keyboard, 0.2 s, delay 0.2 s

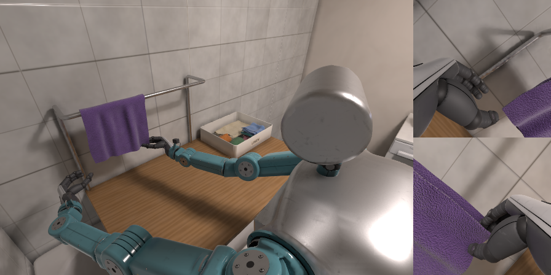R -293 513 808, -99 -7 -12, -12 5 99, 17, tips 15 31 125, 21 62 125, 4 63 125. L -471 518 596, 27 -8 96, 96 -7 -27, 34, tips 15 -22 125, 21 -72 125, 4 -72 125. Base. Camera 762, -1 51 86, 100 1 0

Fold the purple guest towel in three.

R> w2 x15 thumb 0 3 0 index 0 -4 0 middle 0 -4 0
